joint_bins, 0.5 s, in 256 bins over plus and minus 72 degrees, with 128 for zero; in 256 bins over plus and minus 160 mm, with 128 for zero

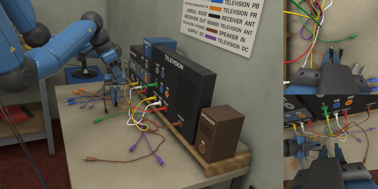R joints -42 13 98 -17 -92 40, 489 71 979, 42 0 -91, -1 -100 0, 27. L joints 7 17 64 26 -90 -110, 508 170 827, -8 -45 -89, -98 18 0, 12. Torso joints 785. Base. Camera 236 -730 1308, 36 83 -43, 92 -38 5

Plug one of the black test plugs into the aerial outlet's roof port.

128 127 129 128 128 128 72 152 120 152 131 132 167 0 128 128 128 128
